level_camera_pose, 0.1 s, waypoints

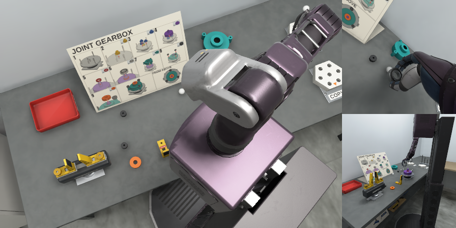R 241 1117 537, 0 100 0, -27 0 96, 36, tips 13 13 104, 20 62 106, 5 62 105, -8 34 49, -18 34 44. Base. Camera 1207, 0 95 32, 100 0 0
R560779384500600500473500596036t500500500i500500500m500500500r500500500l500500500 B500500500

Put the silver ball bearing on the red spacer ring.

R553774367500600499459501591022t501513498i499494499m500494498r499501498 B500500499
